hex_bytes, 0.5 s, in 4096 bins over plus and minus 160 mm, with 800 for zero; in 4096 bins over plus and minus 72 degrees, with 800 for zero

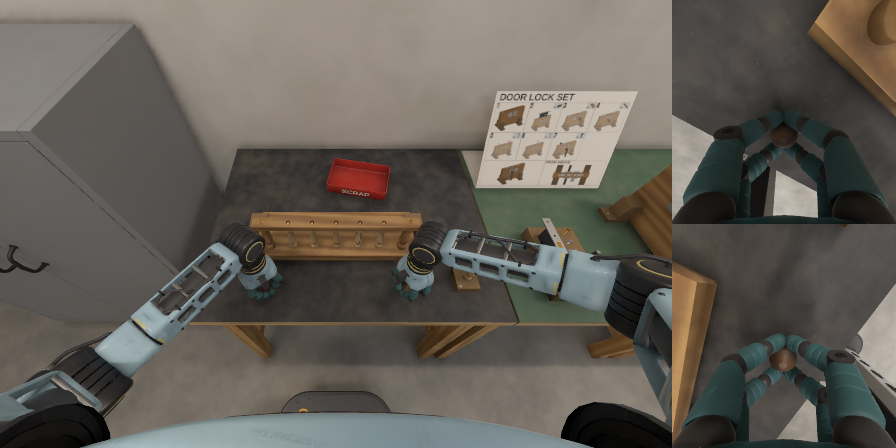R 186 697 283, 0 100 -1, 43 -1 -90, 0, tips 20 -6 131, 19 9 130, -19 6 130, -19 -9 130. L -184 697 285, 0 100 0, 81 0 59, 0, tips 19 7 131, 19 -9 131, -19 -8 131, -19 8 130. Base. Head 0 55. Camera 731, 0 82 57, 100 0 0

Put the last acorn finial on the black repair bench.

80580080C800800800FFF8057ED80880080080080081180F8007F480D800800800800800800FFF8008008008007ED8038007EE8028008187FE800800800800800
